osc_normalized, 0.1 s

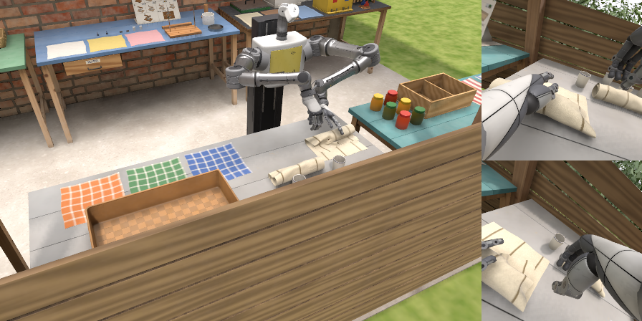R 677 -150 157, 0 0 -100, 100 1 0, 32, tips 15 26 134, 25 75 135, 6 75 135, -11 76 131. L 611 -46 62, 39 -69 -62, -89 -46 -5, 40, tips 30 -104 101, 29 -155 104, 5 -166 110, -18 -157 104. Base. Camera 1966 -1145 1188, -71 33 -62, 42 91 0

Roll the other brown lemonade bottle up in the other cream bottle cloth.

[0.000, 0.000, 0.000, 0.000, 0.000, 0.000, 0.38, 0.000, 0.000, 0.000, 0.000, 0.000, 0.000, 0.000, 0.000, 0.000, 0.000, 0.000, 0.000, 0.027, 0.000, -0.005, 0.000, 0.000, 0.000, 0.23, 0.000, 0.000, 0.000, 0.000, 0.000, 0.000, 0.000, 0.000, 0.000, -0.007, 0.006, 0.005, 0.000, 0.000, 0.000]
